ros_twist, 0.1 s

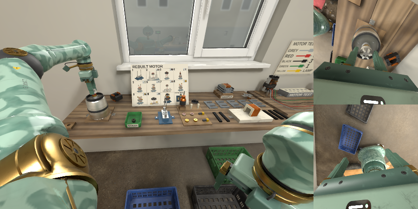R 411 13 123, 1 0 -100, 0 -100 0, 110. L 299 758 177, -2 0 -100, 47 88 -1, 44. Base. Head 50 32. Camera 198 69 454, 54 65 -53, 77 -64 0

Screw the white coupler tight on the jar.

right_twist: {linear: {x: 0.000, y: 0.000, z: 0.000}, angular: {x: 0.00, y: 0.00, z: 0.00}}
right_gripper: {position: 0.110}
left_twist: {linear: {x: -0.004, y: -0.006, z: 0.003}, angular: {x: 0.02, y: -0.01, z: 0.01}}
left_gripper: {position: 0.004}
cmd_vel: {linear: {x: 0.000, y: 0.000}, angular: {z: 0.00}}
head: {pan: 0.00, tilt: 0.00}
